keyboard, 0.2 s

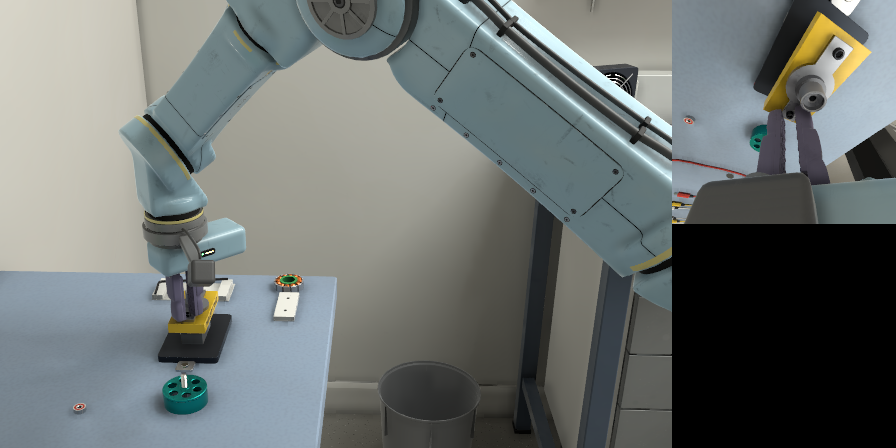R -178 439 780, 0 100 0, 78 0 63, 10. Base. Camera 502, 0 40 92, 100 1 0

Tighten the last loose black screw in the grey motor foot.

> d1 w2 e6 x9
